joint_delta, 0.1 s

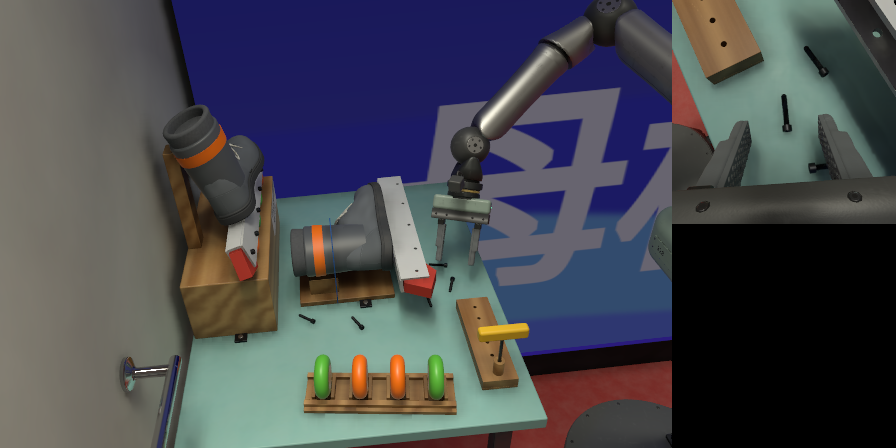R joints 77 69 61 112 -40 36 -69, 492 -131 55, 22 52 -83, 92 -40 0, 53. Torso joints 582. Base. Camera 750 792 833, -2 -81 -58, -99 8 -7

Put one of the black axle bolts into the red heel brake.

R499521504482502524471500 B500500500
